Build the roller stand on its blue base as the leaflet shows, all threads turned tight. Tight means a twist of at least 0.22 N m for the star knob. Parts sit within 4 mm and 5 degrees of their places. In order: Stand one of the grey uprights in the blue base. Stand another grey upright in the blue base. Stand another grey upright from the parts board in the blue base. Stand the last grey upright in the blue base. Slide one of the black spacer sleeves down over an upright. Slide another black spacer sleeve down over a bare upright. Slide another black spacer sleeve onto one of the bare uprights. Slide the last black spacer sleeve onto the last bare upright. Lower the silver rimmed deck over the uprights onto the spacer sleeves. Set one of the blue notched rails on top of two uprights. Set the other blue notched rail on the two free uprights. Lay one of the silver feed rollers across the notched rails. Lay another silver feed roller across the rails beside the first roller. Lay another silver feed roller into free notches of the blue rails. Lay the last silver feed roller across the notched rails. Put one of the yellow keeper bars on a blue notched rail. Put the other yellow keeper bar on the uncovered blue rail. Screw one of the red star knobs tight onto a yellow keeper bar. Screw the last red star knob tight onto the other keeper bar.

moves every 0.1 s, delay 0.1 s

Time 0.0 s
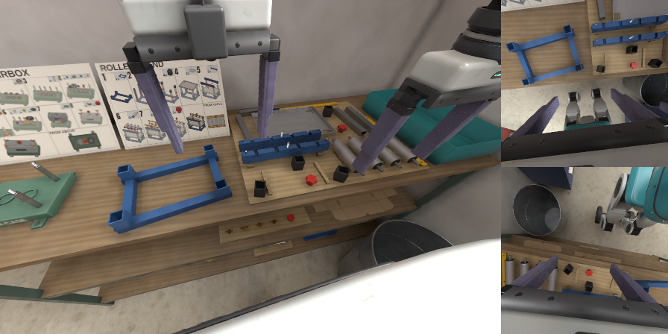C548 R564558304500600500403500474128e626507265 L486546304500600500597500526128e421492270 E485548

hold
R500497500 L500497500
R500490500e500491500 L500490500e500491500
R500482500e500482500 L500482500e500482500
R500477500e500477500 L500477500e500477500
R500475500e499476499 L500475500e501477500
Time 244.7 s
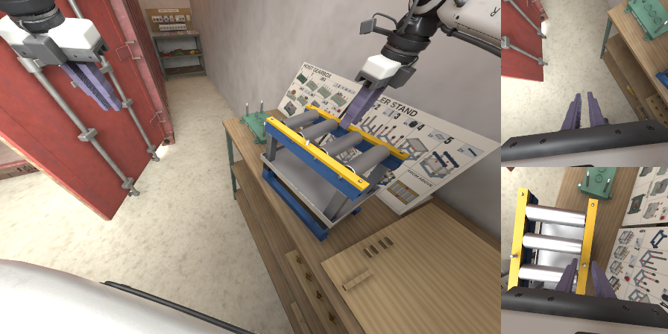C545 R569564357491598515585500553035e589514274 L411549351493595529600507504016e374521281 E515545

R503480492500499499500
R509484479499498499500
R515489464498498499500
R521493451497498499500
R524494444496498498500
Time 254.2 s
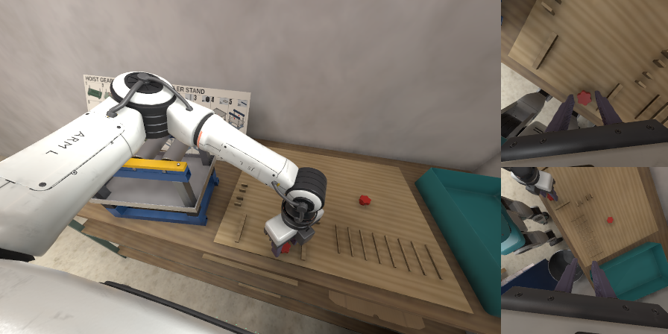C545 R601550281500600501578500563035e629514219 L522626293500600499586500551052e456532316 E515545

L500501500500499500460
L500501500500500500460
L500500500500500500460
L500500500500500500490
L500500500500500500490
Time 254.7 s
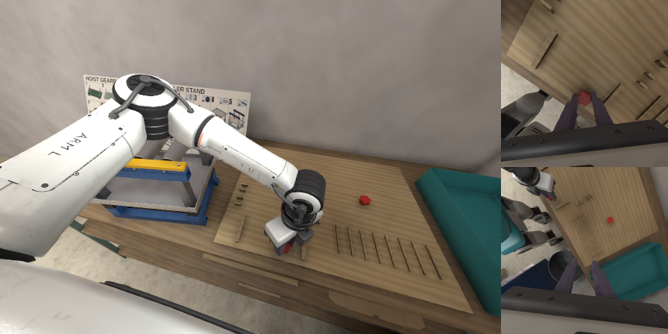C545 R601550281500600501578500562035e629514219 L522627293500600499586500552032e456532316 E515545

L500499500500500500490
L500492500
L500485500
L500482501500497500500
L498483502501492500500
L495482504501484499500
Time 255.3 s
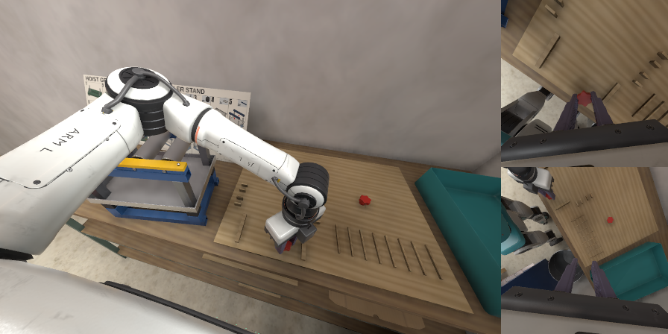C545 R601550281499600501578500562035e629514219 L522622293500600500585500553032e455529316 E515545

L493481507502477499500
L490479510502473500500
L488478512502472500500
L486477513502471500500
L484477514502471500500e483481497
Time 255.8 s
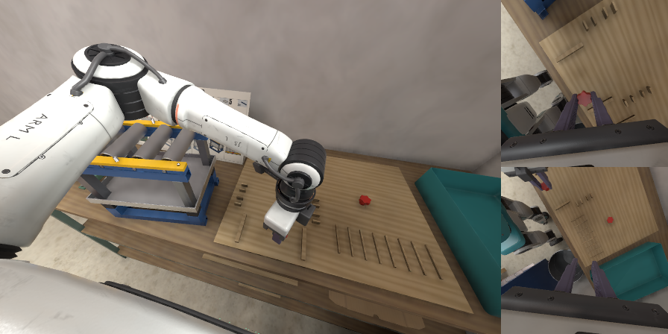C545 R601550281499600501578500563035e628514219 L518611297501600503555497583032e448522316 E515545

L484477514501471500500e483481496
L484477515501471501500
L483477515502471501500
L482477516502471501500
L481477516502471501500
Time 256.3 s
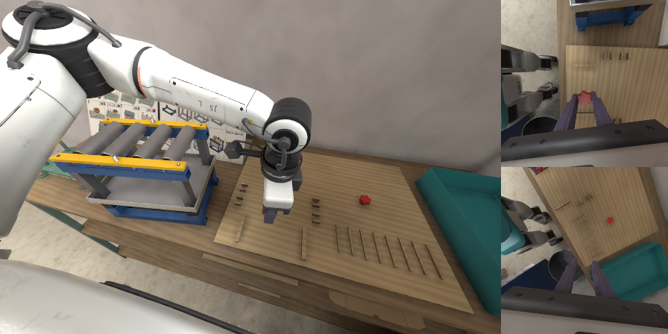C545 R601549281499600501578500562035e628514219 L509598305498600506503494600032e439512314 E515545

L481477516502471501500
L481477516502471502500
L480478516502471502500
L479478517502471501500
L478478517502471501500e485487492
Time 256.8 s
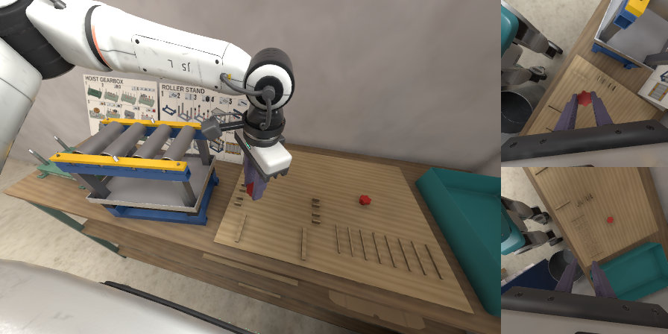C545 R601549281499600501578500563035e628514219 L498585314492599507450490586032e430505311 E515545

L478479517501472501500e486487491
L478479517501472501500
L477479517501471501500
L475480517501471501500
L474481518501471501500
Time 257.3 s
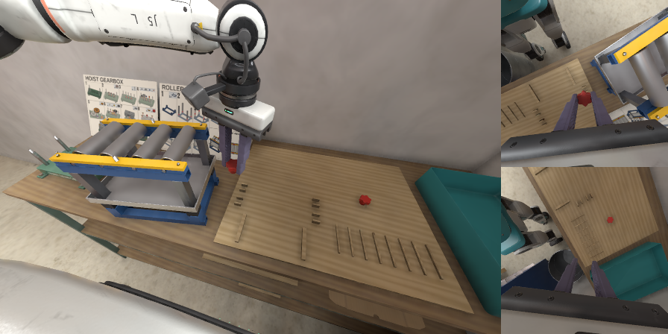C545 R601549281499600501578500562035e628514219 L486573323488599503412488546032e421500306 E515545

L474481518501471500500
L474482519502471500500
L473483519502471500500
L471484519501472500500
L470485520501472499500e486496491
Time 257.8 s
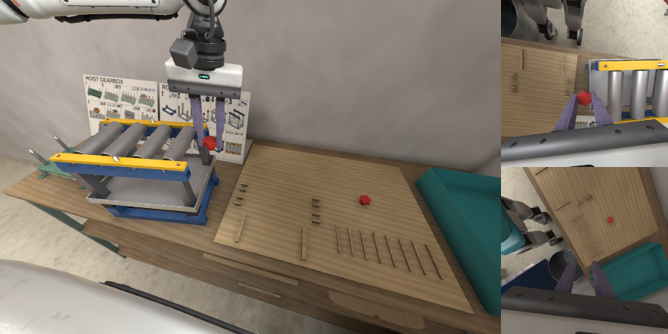C545 R601549281499600501578500562035e628514219 L472563333488599499401488492032e412498302 E515545

L469486520502471499500
L469487520502471499500
L468489521502471499500
L466491521502471499500
L465492521503472499500
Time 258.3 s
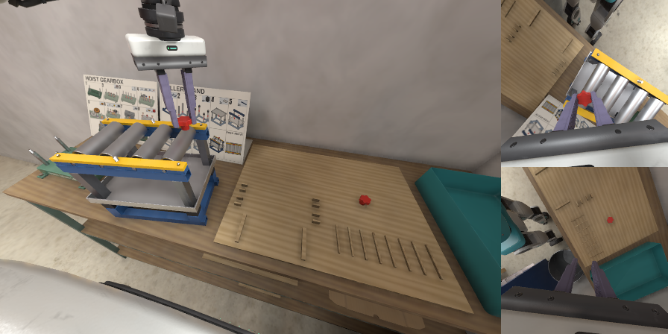C545 R601549281499600501578500563035e628514219 L455556345493600495420491441032e404498298 E515545

L464494521503472499500
L464497521503471499500
L464500521503472499500
L467503519503474499500
L472505516502477499500e493503496
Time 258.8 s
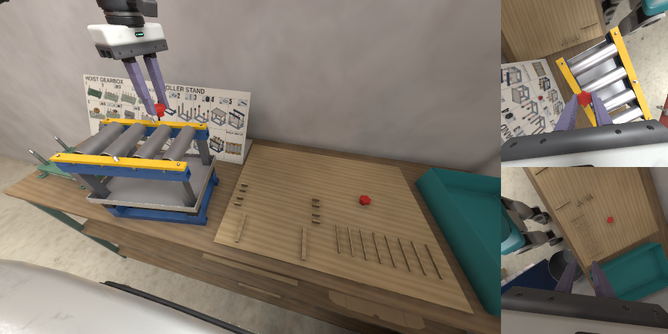C545 R601549281499600501578500563035e629514219 L435553356498600497462497407032e398500295 E515545

L482506510502484499500e495501497
L491505505502490500500
L497503502501495501500
L499501501500498500500
L500501500
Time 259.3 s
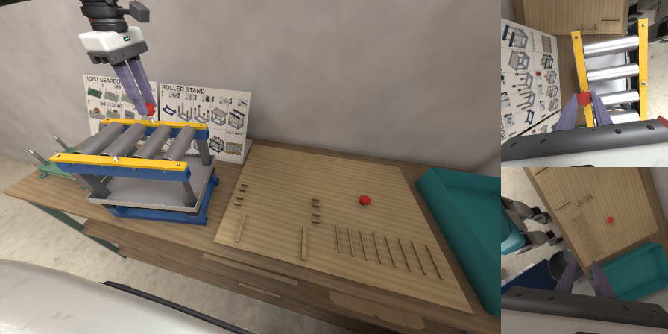C545 R601549281499600501578500562035e629514219 L426556361499600500489500401032e395502294 E515545

hold
hold
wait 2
L500502499
L500504499
L500506499
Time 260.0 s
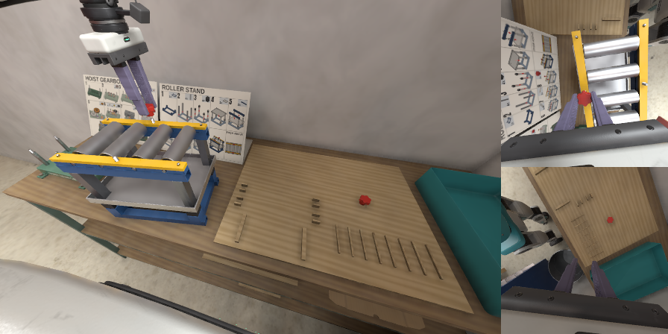C545 R601549281500600501578500562035e628514219 L426556361500600500490500401032e395502294 E515545

L500507499
L500507500
L500507500
L500505500
L500503500
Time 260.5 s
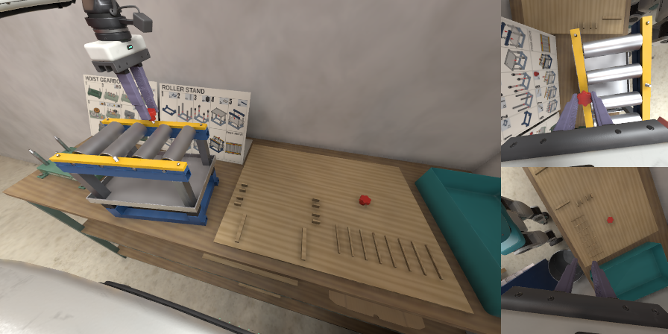C545 R601549281500600501578500563035e629514219 L426560361500600500490500401032e394503294 E515545

hold
hold
L500501500500522499500
L500501500499544500500
L500501500499552500500
